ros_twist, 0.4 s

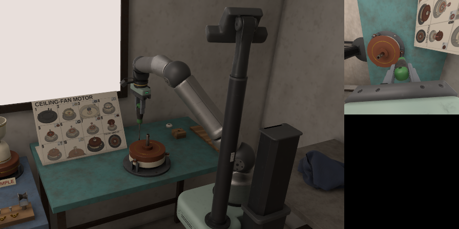R 610 153 1047, 0 0 -100, 99 14 0, 32. Camera -845 798 1748, 79 -45 -41, -47 -88 6

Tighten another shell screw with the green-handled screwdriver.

twist: {linear: {x: -0.002, y: -0.003, z: 0.000}, angular: {x: 0.00, y: 0.00, z: 2.16}}
gripper: {position: 0.000}
